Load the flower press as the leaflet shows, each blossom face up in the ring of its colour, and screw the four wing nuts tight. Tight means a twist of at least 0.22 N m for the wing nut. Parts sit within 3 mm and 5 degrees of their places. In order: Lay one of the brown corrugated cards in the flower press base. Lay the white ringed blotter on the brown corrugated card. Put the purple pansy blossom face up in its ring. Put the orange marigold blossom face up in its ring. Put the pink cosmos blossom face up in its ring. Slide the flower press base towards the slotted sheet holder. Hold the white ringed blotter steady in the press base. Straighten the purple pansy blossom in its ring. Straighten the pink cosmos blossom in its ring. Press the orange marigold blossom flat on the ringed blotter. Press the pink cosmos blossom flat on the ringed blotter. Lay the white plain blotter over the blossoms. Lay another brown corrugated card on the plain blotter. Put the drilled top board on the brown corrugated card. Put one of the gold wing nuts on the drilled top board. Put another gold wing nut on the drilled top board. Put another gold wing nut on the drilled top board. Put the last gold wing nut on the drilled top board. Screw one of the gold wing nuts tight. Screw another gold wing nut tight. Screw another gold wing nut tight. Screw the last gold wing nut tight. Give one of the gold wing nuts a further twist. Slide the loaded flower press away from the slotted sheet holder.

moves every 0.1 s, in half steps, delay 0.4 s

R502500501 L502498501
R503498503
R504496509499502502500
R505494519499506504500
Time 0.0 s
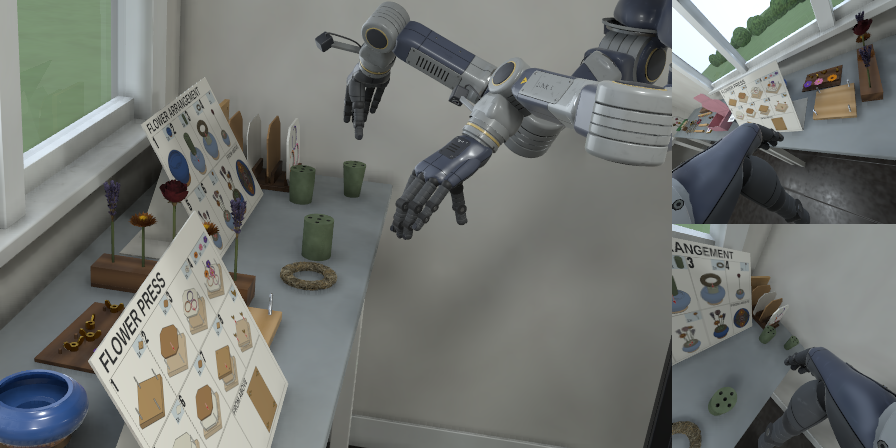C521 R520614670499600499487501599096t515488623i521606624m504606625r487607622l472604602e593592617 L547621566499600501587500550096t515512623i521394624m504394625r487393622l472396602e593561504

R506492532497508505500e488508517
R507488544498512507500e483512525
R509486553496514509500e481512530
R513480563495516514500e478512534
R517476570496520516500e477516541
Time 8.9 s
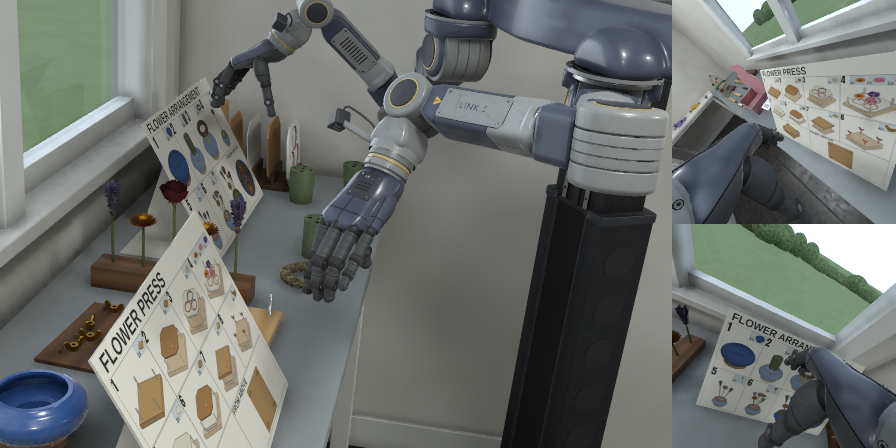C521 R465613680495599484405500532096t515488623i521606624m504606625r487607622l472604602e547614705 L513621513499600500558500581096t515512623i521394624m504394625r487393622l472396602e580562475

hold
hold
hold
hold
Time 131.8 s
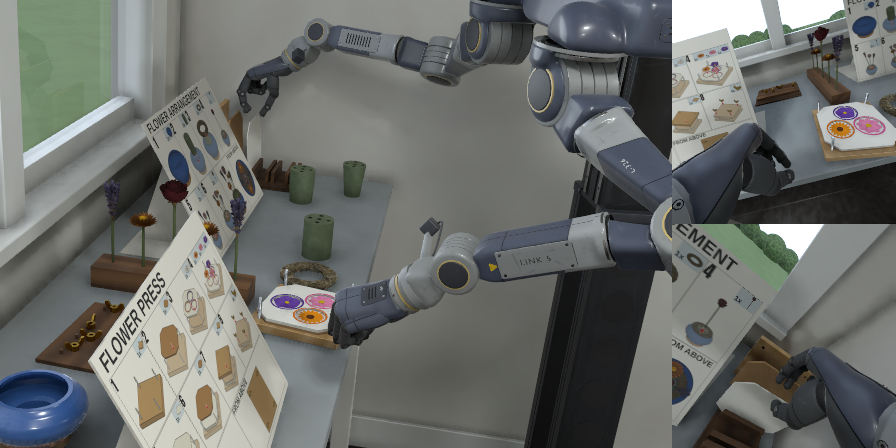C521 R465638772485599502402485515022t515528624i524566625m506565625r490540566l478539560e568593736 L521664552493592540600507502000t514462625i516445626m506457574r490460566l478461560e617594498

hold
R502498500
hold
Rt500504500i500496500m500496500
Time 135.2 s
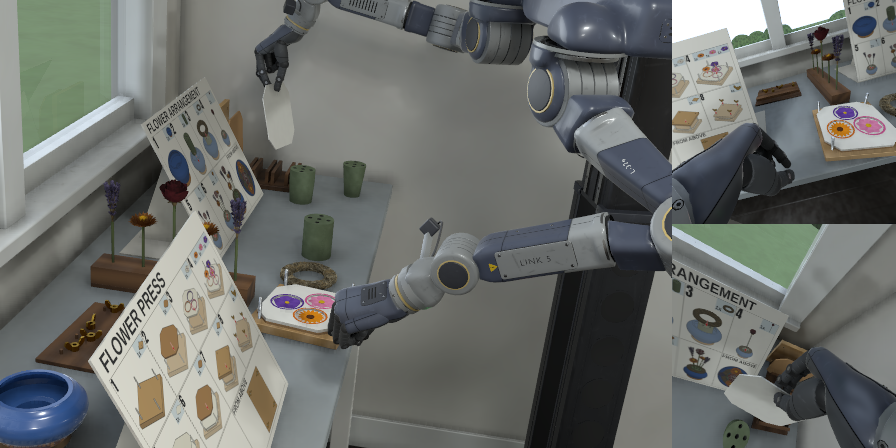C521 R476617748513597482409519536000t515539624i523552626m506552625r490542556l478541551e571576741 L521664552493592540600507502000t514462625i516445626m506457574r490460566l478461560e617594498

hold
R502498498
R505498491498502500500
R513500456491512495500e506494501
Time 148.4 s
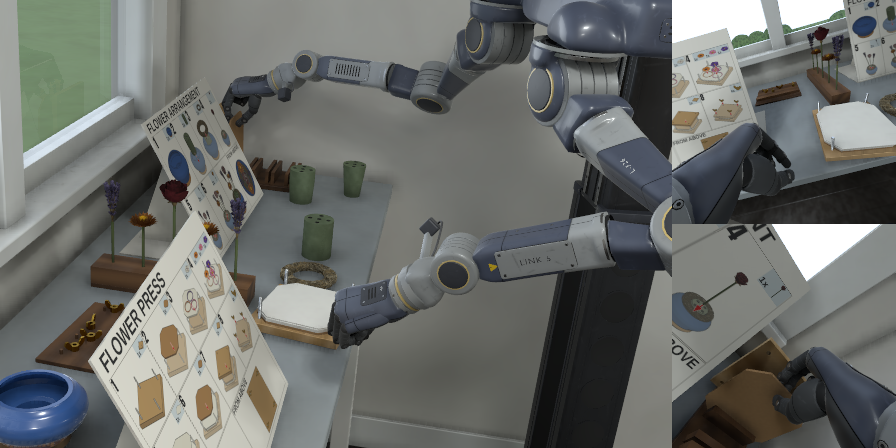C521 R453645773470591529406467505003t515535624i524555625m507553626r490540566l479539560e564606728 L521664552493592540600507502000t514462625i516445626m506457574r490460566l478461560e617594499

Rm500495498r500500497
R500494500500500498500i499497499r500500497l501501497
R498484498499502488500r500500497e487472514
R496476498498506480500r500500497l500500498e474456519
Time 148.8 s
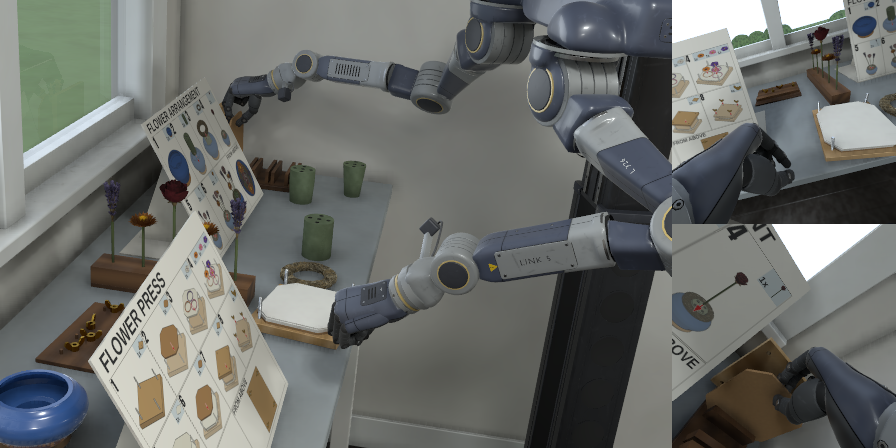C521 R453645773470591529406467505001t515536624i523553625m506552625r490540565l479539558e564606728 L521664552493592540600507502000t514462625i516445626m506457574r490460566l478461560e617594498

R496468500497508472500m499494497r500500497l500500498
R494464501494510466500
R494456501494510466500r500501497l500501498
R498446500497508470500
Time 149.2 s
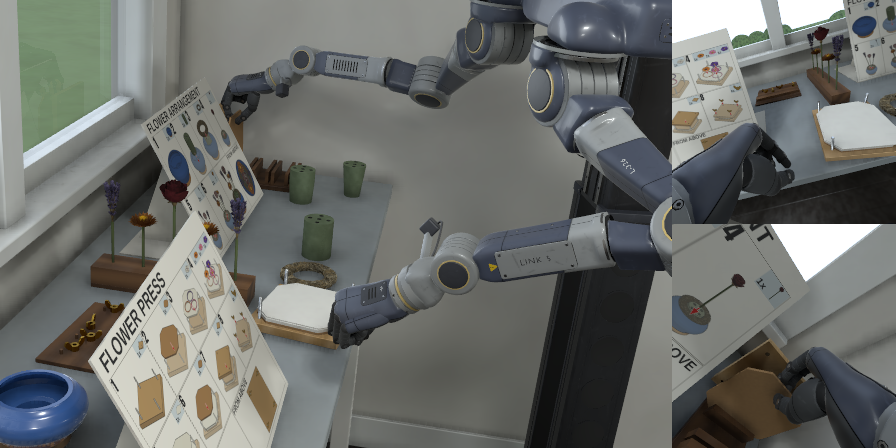C521 R452643773475593528404473506001t515537623i523553625m506553625r490540561l479540555e563603730 L521664552493592540600507502000t514462625i516445626m506457574r490460566l478461560e617594498

R506428499498506480500
R516412496499504488500t500509497m500496498r499501499l500501499
R533406488e525456521
R546410477
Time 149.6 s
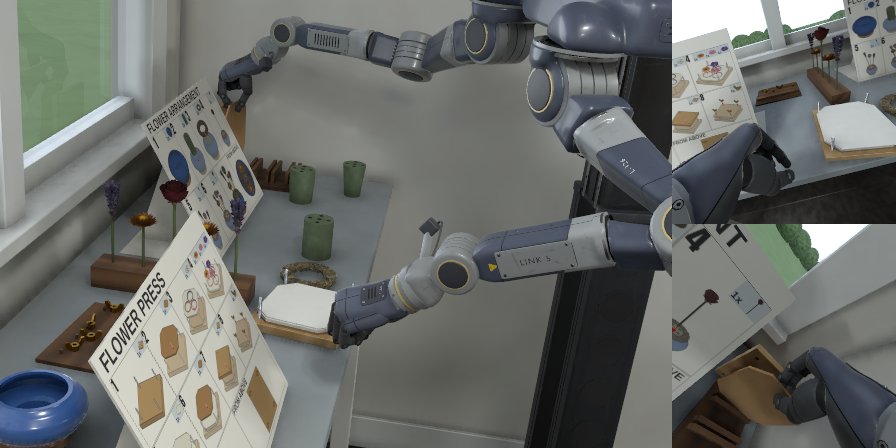C521 R452636773500597526401496513000t515537623i523553625m506551625r490540558l479540553e552591732 L521664552493592540600507502000t514462625i516445626m506457574r490460566l478461560e617594499

R562426463496502498500r500502499l500501499
R567444454492504499500
R545470469
R517492488498500498500
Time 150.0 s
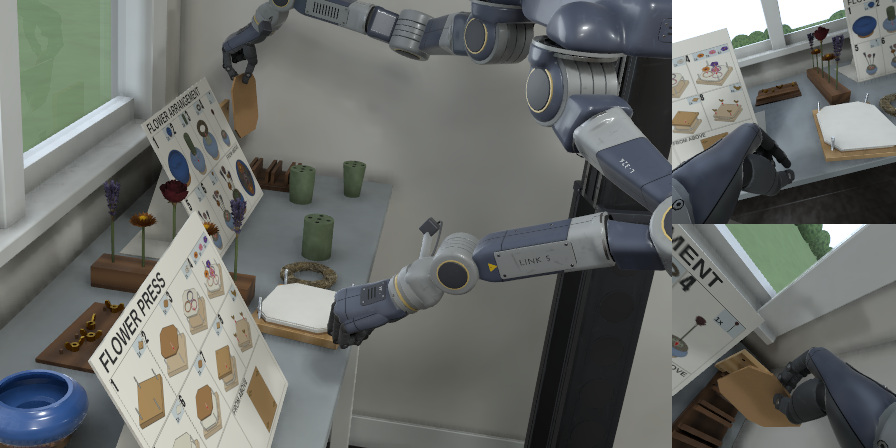C521 R457617772508596525401504516000t515537623i523553625m506551624r490541557l478541552e551580734 L521664552493592540600507502000t514462625i516445626m506457574r490460566l478461560e617594499

hold
R500500500
hold
hold
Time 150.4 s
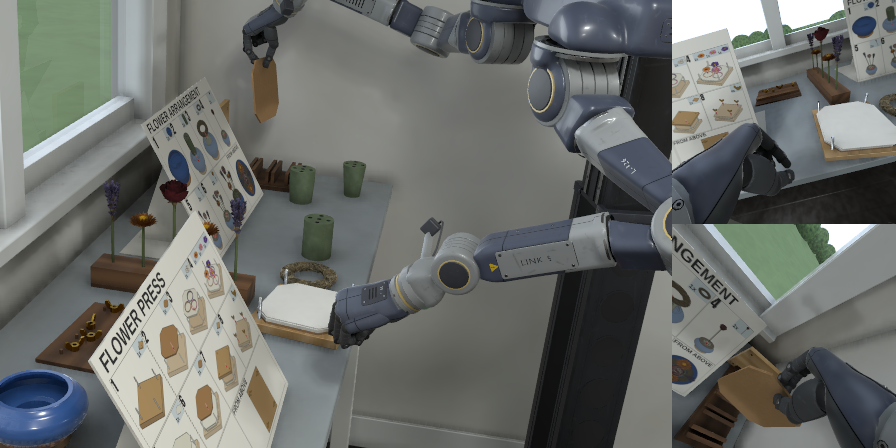C521 R467608764509597522402505518000t515537623i523553625m506551624r490543556l478542551e562578739 L522664552493592540600507502000t514462625i516445626m506457574r490460566l478461560e617594498

R506496499
R504494500
hold
R502498500
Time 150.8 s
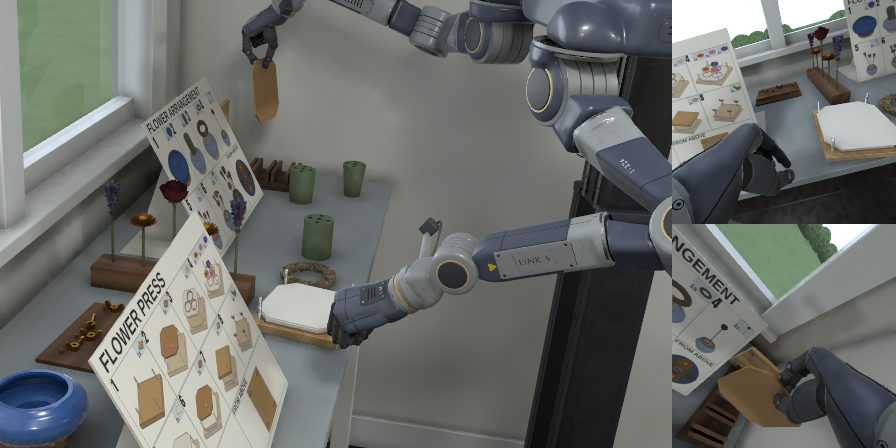C521 R467608765509597522402506517000t515537623i523553625m506551624r490543556l478542551e562578739 L521664552493592540600507502000t514462625i516445626m506457574r490460566l478461560e617594499

Rt499509497m500497499
hold
R518496486496504498500
R548494458485510496500
R569494436477516493500e543504509
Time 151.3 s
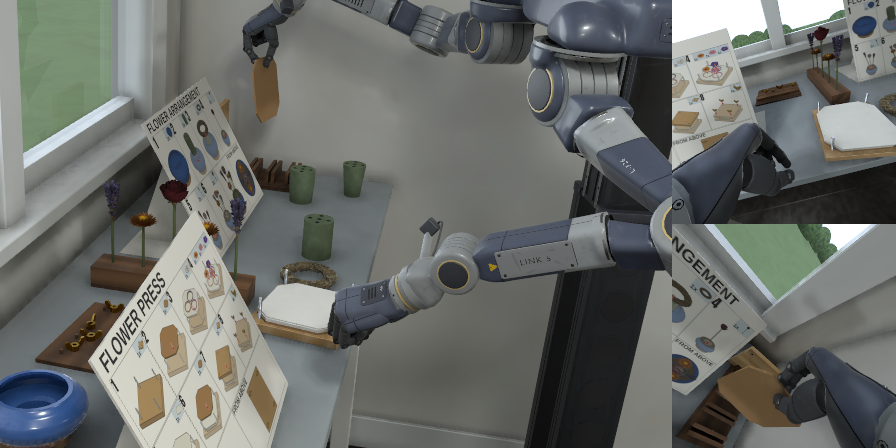C521 R467607765509597522402506517000t515537623i523553625m506551624r490543556l478542551e562578739 L521664552493592540600507502000t514462625i516445626m506457574r490460566l478461560e617594498

R576502425475518489500e543506507
R573512421472520487500e537512504
R567518418472520485500
R563522416472522483500
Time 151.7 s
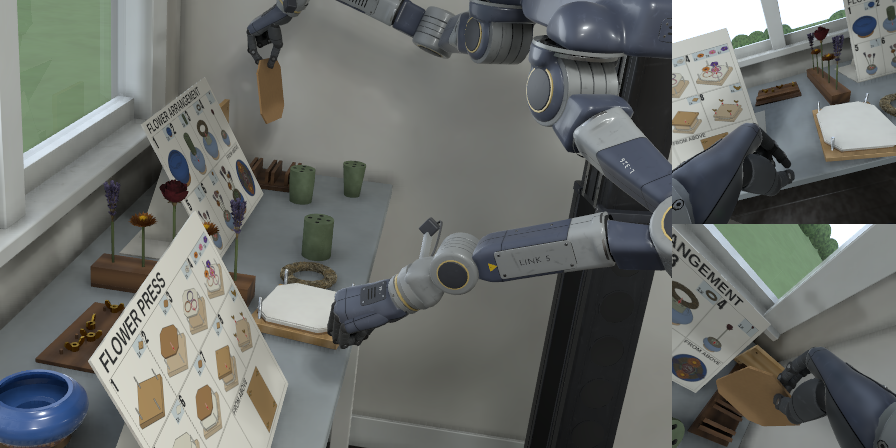C521 R472607761512598517402508520000t515537623i523553625m506552625r490543556l478542551e565579740 L521664552493592540600507502000t514462625i516445626m506457574r490460566l478461560e617594499

R559526415474522485500
R554530411474522485500
R552530409476524483500e513528492
R548530408476524483500e507526491
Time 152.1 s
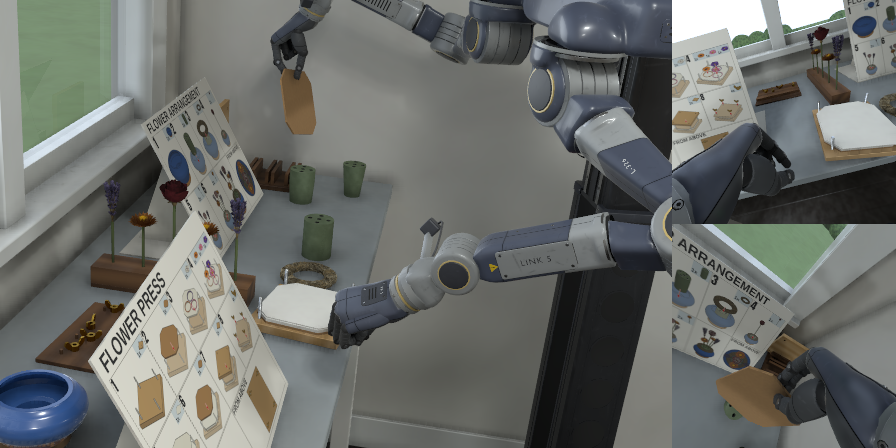C521 R488609744521598496407521531000t515537623i523553625m506552625r490543556l478542551e574581741 L521664552493592540600507502000t514462625i516445626m506457574r490460566l478461560e617594498

R544532406476524483500e507534489
R539534405478524482500e501534488
R535532403478526484500e503516494
R531530402480526484500e502510496
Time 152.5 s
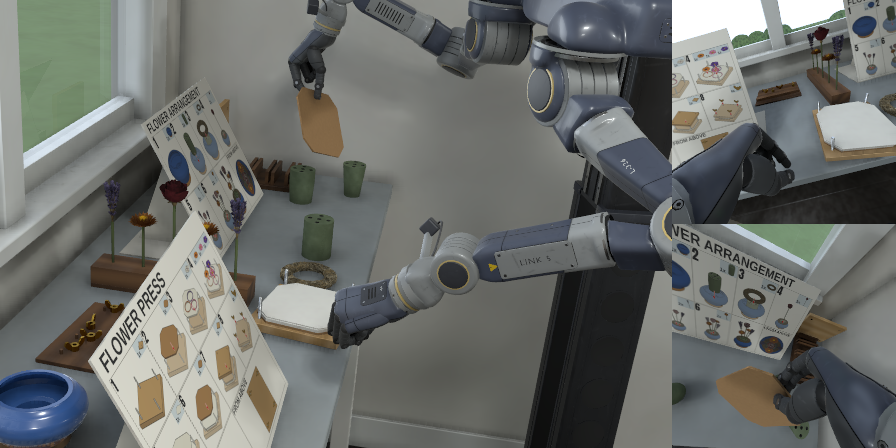C521 R500616724529592474417538541000t515537623i523553625m506552625r490543556l478542551e578588739 L521664552493592540600507502000t514462625i516445626m506457574r490460566l478461560e617594498

R527530402480526482500e496502498
R523532401480528482500e487508495
R519530399480530484500e480526486
R514528398482530486500e476540481
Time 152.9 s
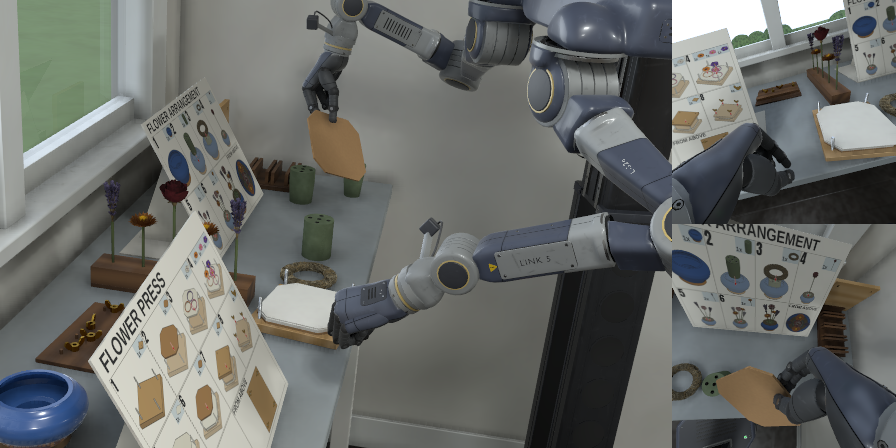C521 R508622703532582453431554548000t515537623i523553625m506552625r490543556l478542551e580594737 L521664552493592540600507502000t514462625i516445626m506457574r490460566l478461560e617594498

R510526398482530486500e469542473
R506526399482530484500e467542472
R502526397484532484500
R500524397484532486500
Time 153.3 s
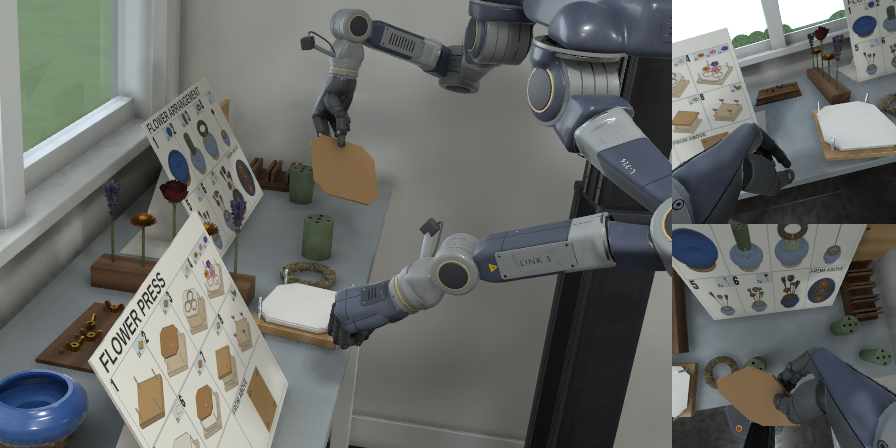C521 R513629681530570436450569552000t515537623i523553625m506552625r490543556l478542551e578598735 L521664551493592540600507502000t514462625i516445626m506457574r490460566l478461560e617594498

R496524398484534488500
R493524400486534487500e465542456
R489524401486534487500t498509497m499496498e468546445
R487526403487532489500e473550439
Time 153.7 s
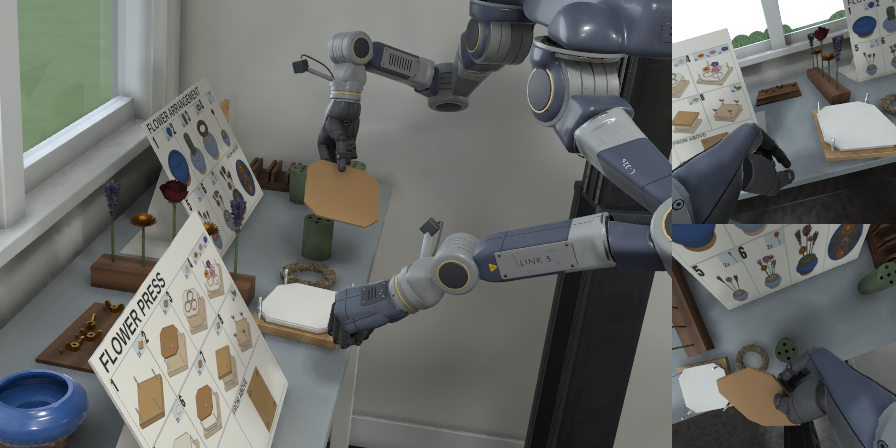C521 R514635657522558422471580551000t515537623i523553625m506552625r490543556l478542551e570607729 L521664551493592540600507502000t514462625i516445626m506457574r490460566l478461560e617594499

R485532405489528491500e473544439
R488538413493522493500e472532447
R491546425496514496500e477524454
R496544444
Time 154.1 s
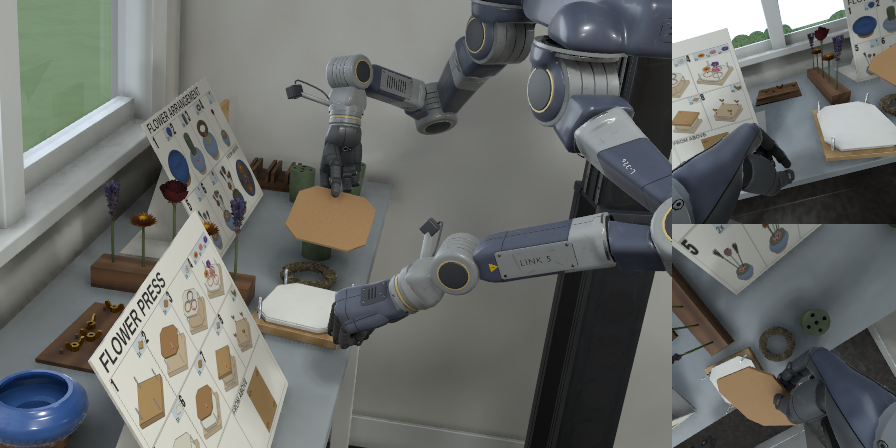C521 R512640635506548412491588547000t515537623i523553625m506552625r490543556l478542551e563617719 L521664551493592540600507502000t514462625i516445626m506457574r490460566l478461560e617594499

R498532468
R501518488500500502500
R502508500
hold
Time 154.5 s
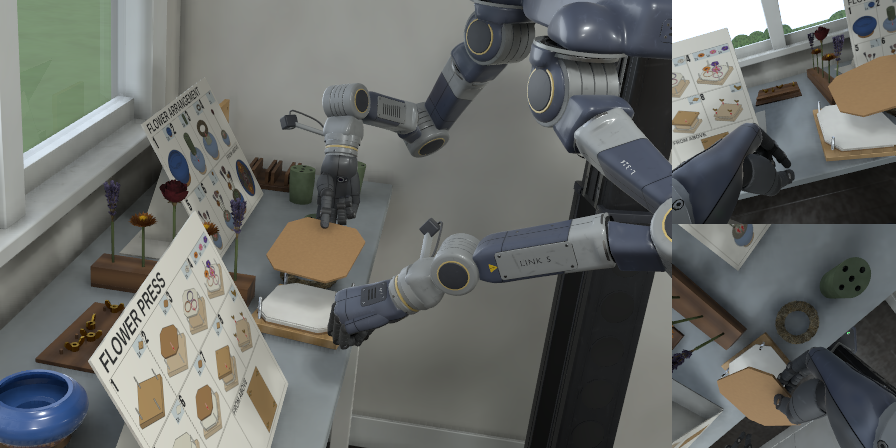C521 R508648615494542410504591542000t514537623i523553625m506552625r490543556l478542551e557625707 L521664551493592540600507502000t514462625i516445626m506457574r490460566l478461560e617594499

hold
hold
hold
hold
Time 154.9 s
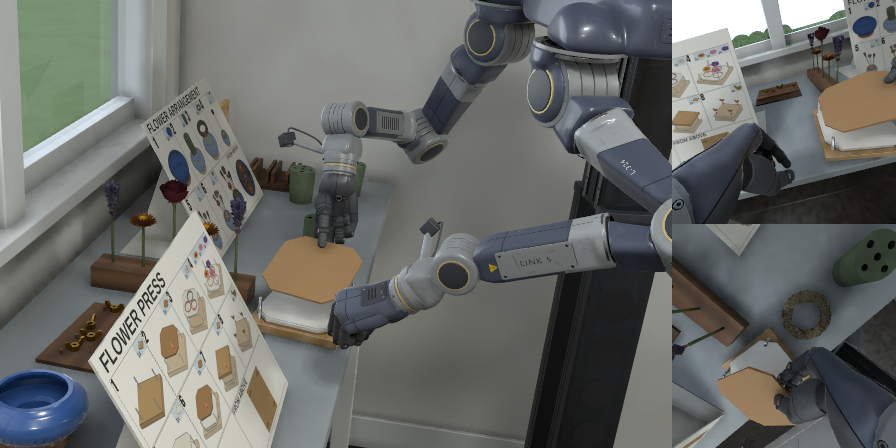C521 R508653610493542410503591542000t514537623i523553625m506552625r490543556l478542551e557626704 L521664551493591540600507502000t514462625i516445626m506457574r490460566l478461560e617594498

R500500502
R498500504
hold
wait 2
R498504502500496504500
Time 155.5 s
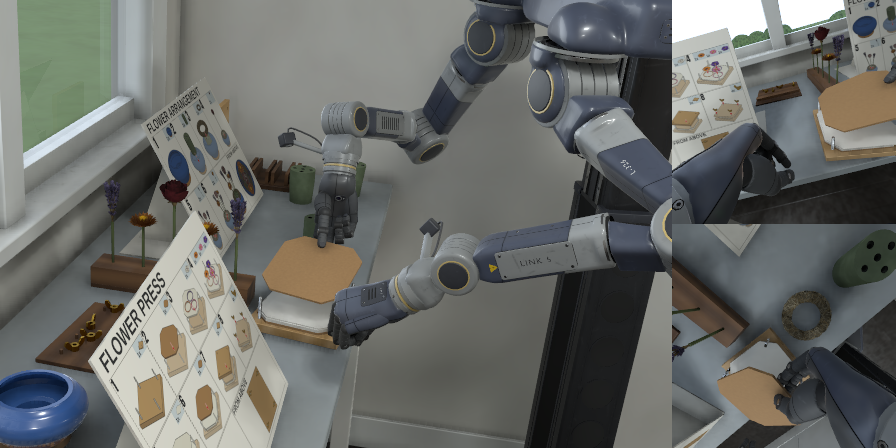C521 R508653611493542410503591542000t514537623i523553625m506552625r490543556l478542551e557626704 L521664551493591540600507502000t514462625i516445626m506457574r490460566l478461560e617594498

R494512503499494508500
R494522503499494508500
R496530502501494506500
R500536502504496504500
R500538502506500501500e500500498
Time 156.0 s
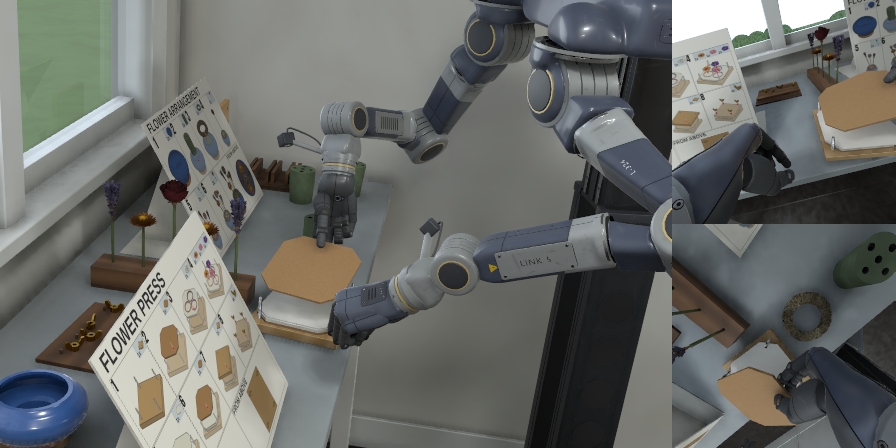C521 R507653611494542410502591542000t514537623i523553625m506552625r490543556l478542551e557626704 L521664551493591540600507502000t514462625i516445626m506457574r490460566l478461560e617594498

R502536502514502500500
R500534504520500500500
R502528502518500500500
R502520502514500498500
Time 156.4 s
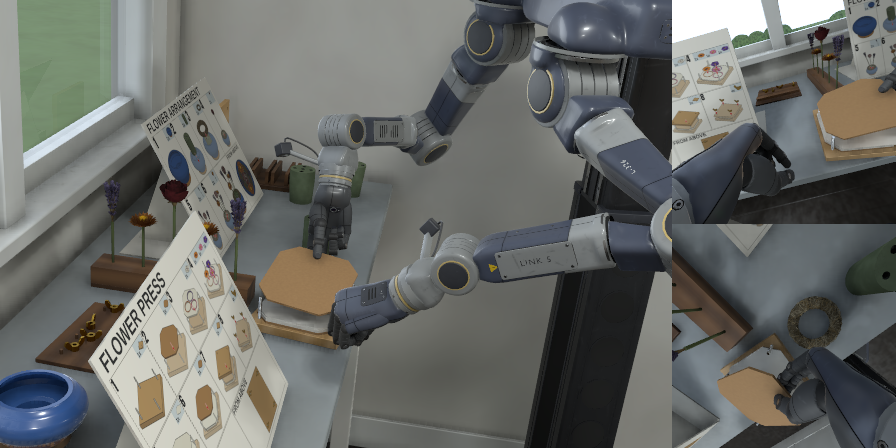C521 R506660611496543410496590543000t514537623i523553625m506552625r490543556l478542551e559627704 L521664551493591540600507502000t514462625i516445626m506457574r490460566l478461560e617594498

R502508502508500499500
hold
hold
R502500502
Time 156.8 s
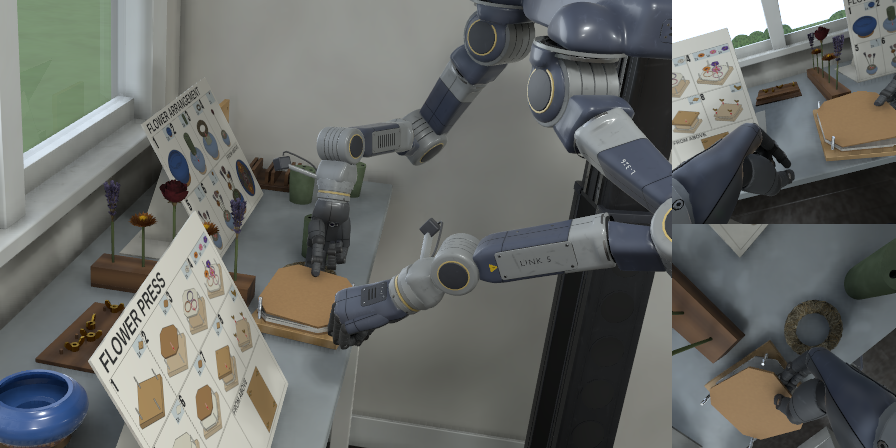C521 R506668612495553415496584553000t514537623i523553625m506552625r490543556l478542551e555627702 L521664551493592540600507502000t514462625i516445626m506457574r490460566l478461560e617594498

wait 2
R502500502
R502502502
Rt500509497i500497499m500494497
hold
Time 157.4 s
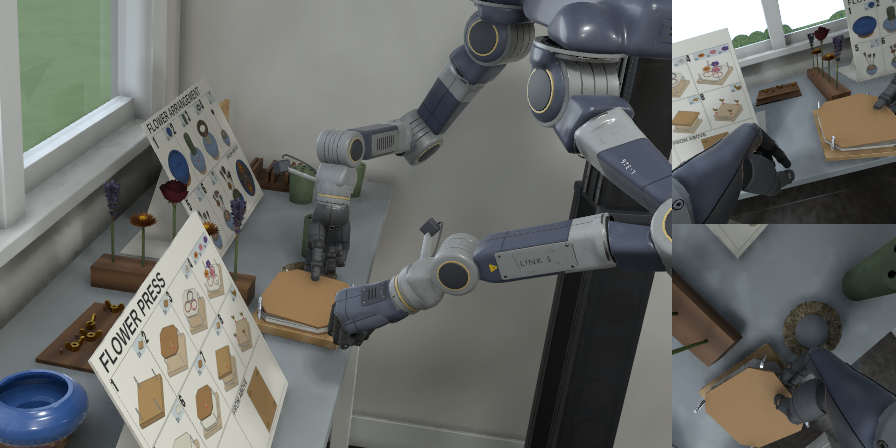C521 R506669612496556417497583556001t514537623i523553625m506552625r490543556l478542551e554627701 L521664551493591540600507502000t514462625i516445626m506457574r490460566l478461560e617594498

hold
R502498502t500504499i499498500m500497499
R502496502t499500500i499500500m499500500
R502492502t500498500i500501500m500501500
R502490504t500497500i500503500m500503500
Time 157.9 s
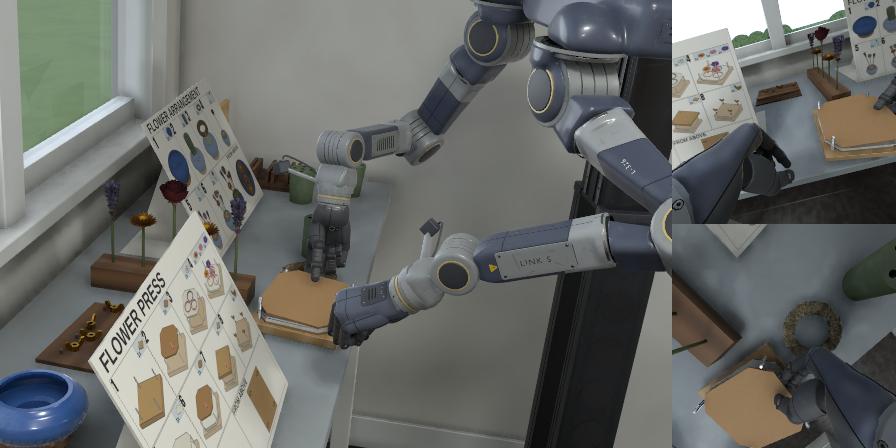C521 R506669612496556417497583556001t514537623i524554625m506552625r490543556l478542551e554627701 L521664551493591540600507502000t514462625i516445626m506457574r490460566l478461560e617594498

R503490508t500496500i500504500m500504500
R501492512t500492501i500509500m500511500r500499502l500499501
R502492520t500491501i500511500m500513500r500497503l501497503
R503490530r500499505l500499504e510492521
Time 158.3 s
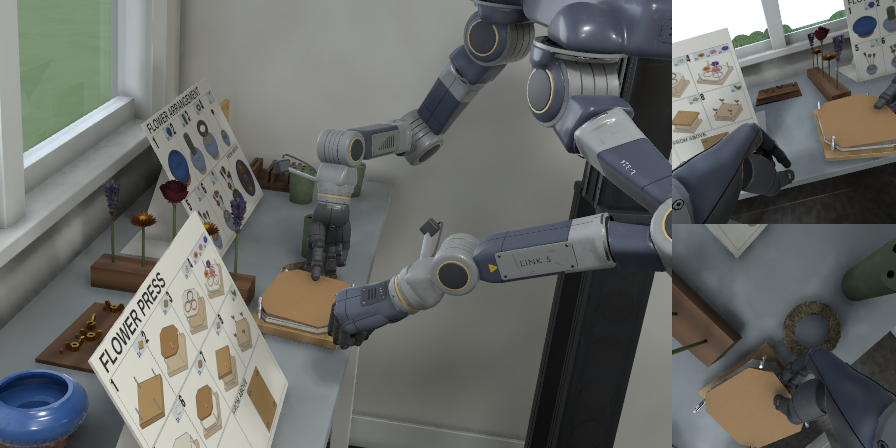C521 R506669612496556417497583556003t514536624i523555625m505553626r490543556l478542551e554627701 L521664551493591540600507502000t514462625i516445626m506457574r490460566l478461560e617594498

R503478540t501497500r500499503l500499503e511486529
R500462550500496502500r500500502l501499505
R493446561505490506500r500500502
R488434570509484507500r500500502l501500504
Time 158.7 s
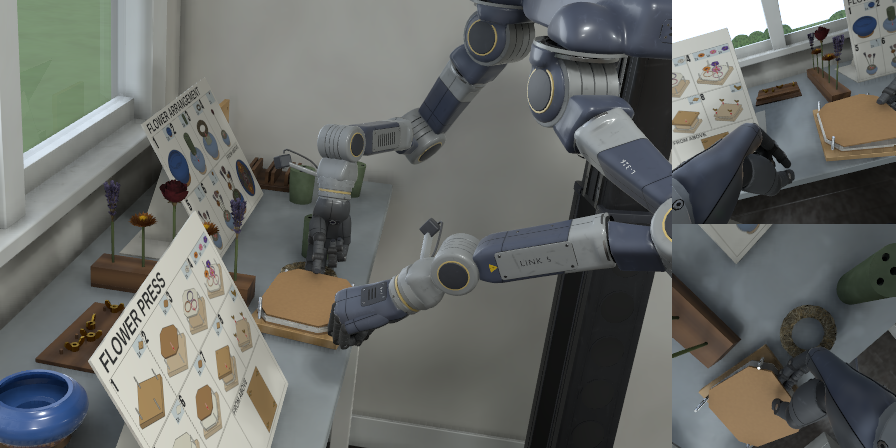C521 R506667614496556417497583556020t514529624i523563625m506564626r490542558l478541552e555626703 L521664551493591540600507502000t514462625i516445626m506457574r490460566l478461560e617594498

R487430576511480509500r500500502l500500502e488452550
R485434582513478511500r500500502e492446551
R484440588514476513500r500500502e502448550
R484446590514476513500r500500502e512450549
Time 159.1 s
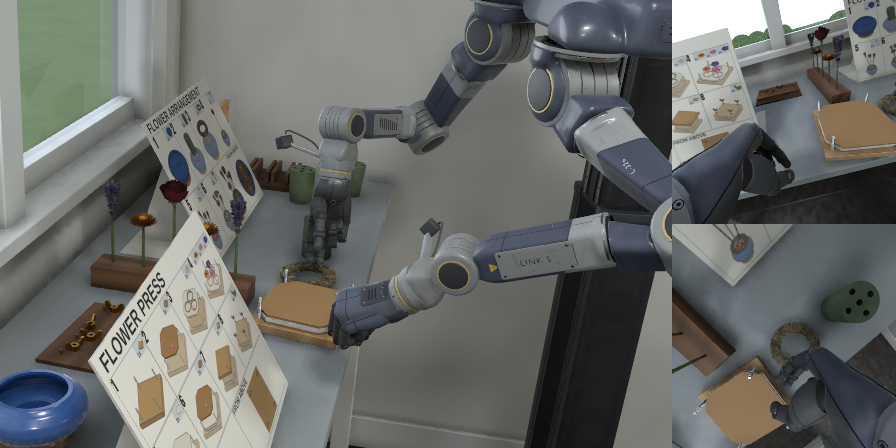C521 R506659625497557418493582557027t515526624i523568626m506568626r490541561l479539558e557622710 L521664551493591540600507502000t514462625i516445626m506457574r490460566l478461560e617594498

R485452594516476512500e517450544
R485456596518476514500r500499501e523452542
R481460597518478514500e527454539
R479464597518478514500e528458533
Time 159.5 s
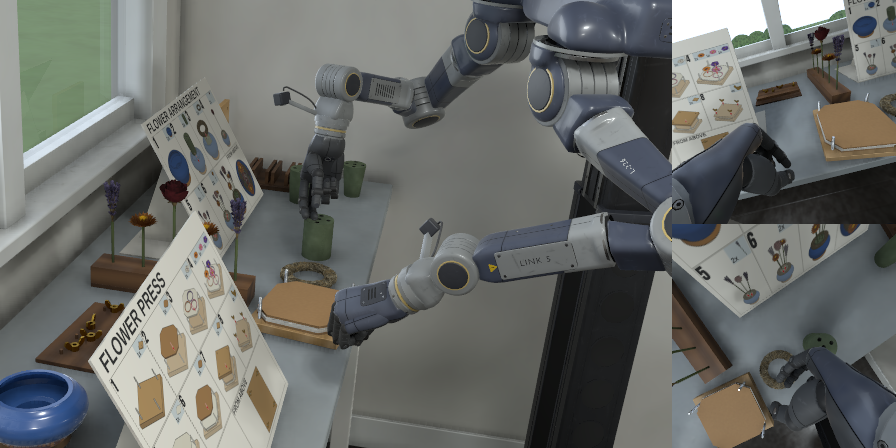C521 R502645643505565424477575562027t515526624i523568626m506568626r490541564l478539559e556611721 L521664551493591540600507502000t514462625i516445626m506457574r490460566l478461560e617594499

R477468599518478514500e529458529
R475470599518478514500e529462525
R473474598520478514500e524464519
R469476596522478514500e522468518
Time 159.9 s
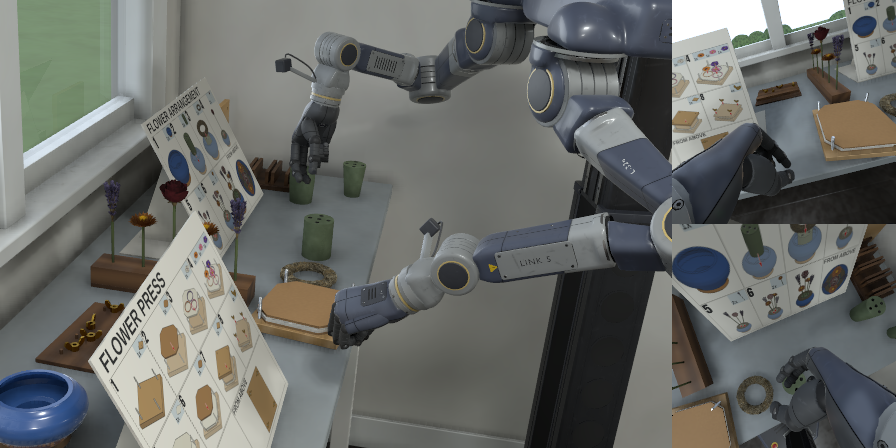C521 R498636664510575434459563566027t515526624i523568626m506568626r490540566l478539559e561601731 L521664551493592540600507502000t514462625i516445626m506457574r490460566l478461560e617594498

R467478596522476514500e518470514
R465480597522476514500e516474512
R463482595522478516500e511478509
R461484595524478515500e509482507
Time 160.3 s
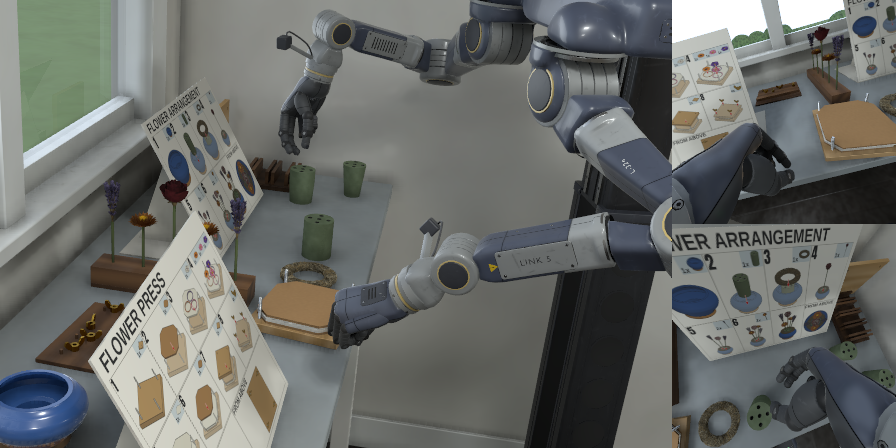C521 R493630686512584447442549565027t515526624i523568626m506568626r490540566l478539559e568592736 L521664551493592540600507502000t514462625i516445626m506457574r490460566l478461560e617594498

R458486593524478515500e505484506
R456488592524478515500e500486504
R454490590526478515500e496488502
R452492588526478515500e488494499
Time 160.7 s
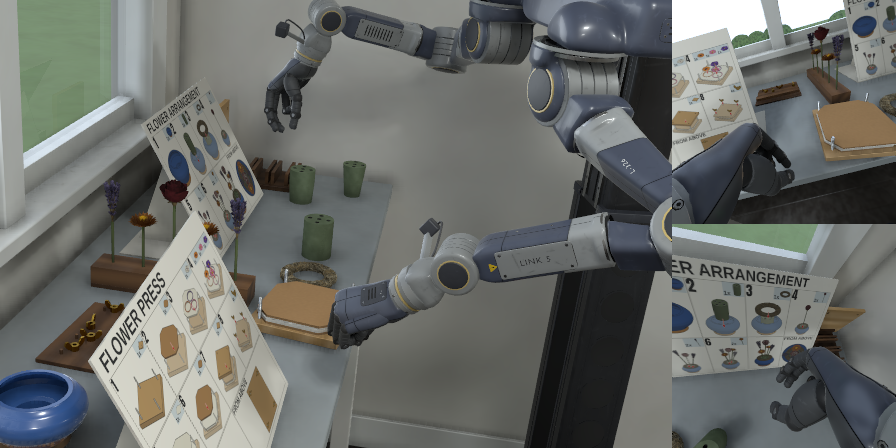C521 R484626708511592463427532560027t515526624i523568626m506568626r490540566l478539559e571587739 L521664552493592540600507502000t514462625i516445626m506457574r490460566l478461560e617594499

R450496586526478513500e482496498
R445500585528478513500e477496497
R443504583528476515500e473498495
R443506579528476515500
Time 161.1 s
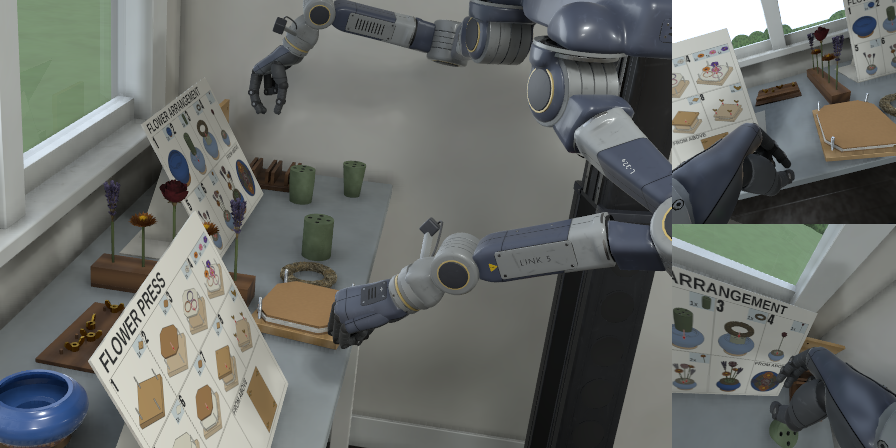C521 R474624729505598482415514550027t515526624i523568626m506568626r490540566l478539559e571583740 L521664552493592540600507502000t514462625i516445626m506457574r490460566l478461560e617594498

R440514577530478515500
R440522571530478513500
R444532559527478511500
R453536546523482509500
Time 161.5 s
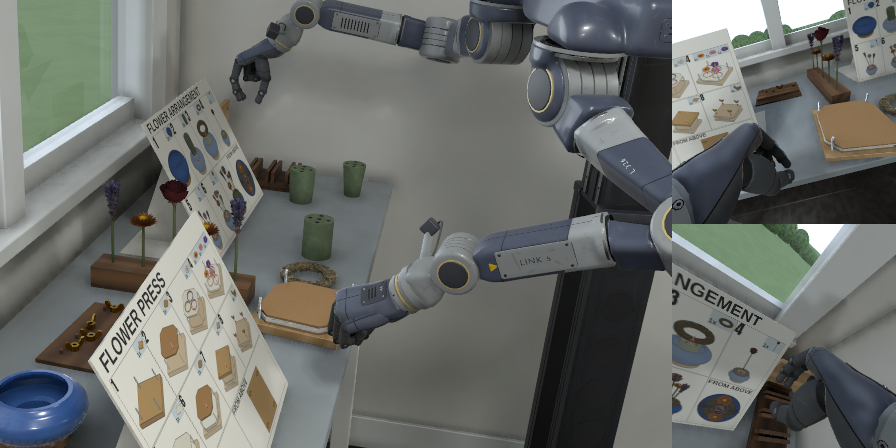C521 R461624749497600502407497536027t515526624i523568626m506568626r490540566l478539559e566582739 L521664552493592540600507502000t514462625i516445626m506457574r490460566l478461560e617594498

R471530526517488508500
R487522510511492505500
R496510500
hold
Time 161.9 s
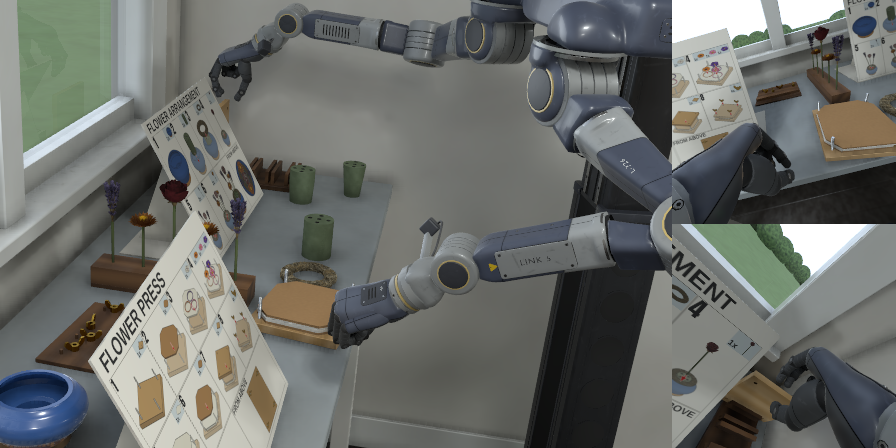C521 R448628765487597521403483517027t515526624i523568626m506568626r490540566l478539559e557585736 L521664552493592540600507502000t514462625i516445626m506457574r490460566l478461560e617594499

R502500498500500502500
R502500498
hold
hold
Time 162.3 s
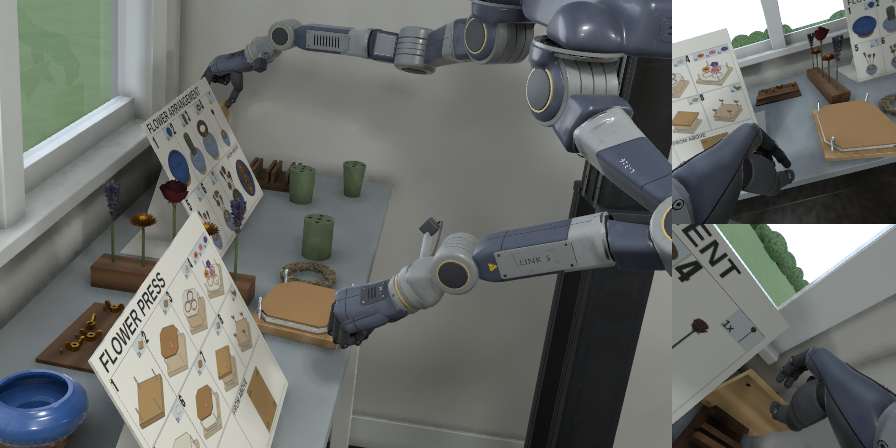C521 R443633770482594528403479509027t515526624i523568626m506568626r490540566l478539559e553588733 L521664552493592540600507502000t514462625i516445626m506457574r490460566l478461560e617594499

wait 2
R502496496
hold
R502496498
hold
